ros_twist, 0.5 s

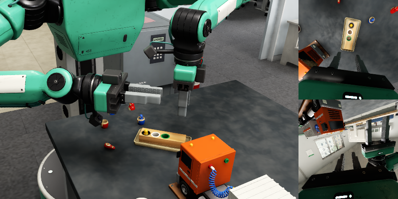R 659 -179 205, 71 70 1, -70 71 0, 23. L 621 -56 124, 1 1 -100, -65 76 0, 47. Camera 1129 -556 517, -70 54 -47, 59 81 4

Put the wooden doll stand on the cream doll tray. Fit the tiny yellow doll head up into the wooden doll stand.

right_twist: {linear: {x: 0.000, y: 0.000, z: 0.000}, angular: {x: 0.00, y: 0.00, z: 0.00}}
right_gripper: {position: 0.023}
left_twist: {linear: {x: 0.000, y: -0.001, z: 0.023}, angular: {x: 0.00, y: 0.00, z: 0.00}}
left_gripper: {position: 0.047}
